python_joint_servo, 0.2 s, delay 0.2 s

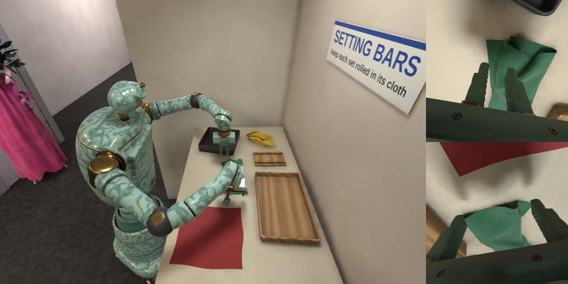R joints 87 38 -65 83 126 -107 -11, 591 -173 60, 0 38 -92, -100 5 2, 87. L joints 110 22 -92 84 -119 111 115, 557 86 84, -1 0 -100, 100 -3 -1, 23. Torso joints 226. Base. Camera 577 -816 786, -7 82 -57, 100 5 -5
right.servo_j([1.525, 0.664, -1.130, 1.448, 2.204, -1.870, -0.188])
right.gripper.move(0.087)
left.servo_j([1.914, 0.377, -1.609, 1.474, -2.082, 1.932, 2.011])
left.gripper.move(0.023)
torso.move(0.226)
base.move(0.000, 0.000, 0.000)

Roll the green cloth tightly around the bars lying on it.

right.servo_j([1.678, 0.531, -1.355, 1.592, 2.191, -2.015, 0.190])
right.gripper.move(0.075)
left.servo_j([1.870, 0.397, -1.611, 1.527, -2.105, 1.897, 2.061])
left.gripper.move(0.020)
